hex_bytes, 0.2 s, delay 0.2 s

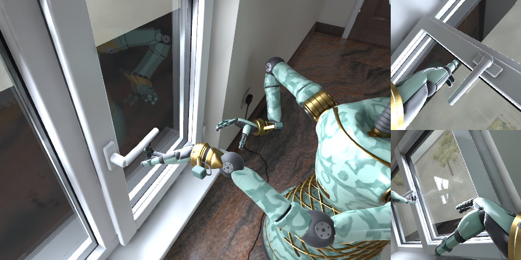R 146 612 645, -63 19 -76, -76 -38 53, 81, tips 13 -10 103, 18 89 104, 3 90 105. L -89 430 445, -77 -51 39, 49 -86 -17, 0, tips 54 -80 67, 19 -67 88, 4 -71 93. Camera 1065, 3 67 74, 100 -4 0

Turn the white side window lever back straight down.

8008008008008008000008008008008008008008008008007E49437D37FF8157FEFFF800800800800800800800800800
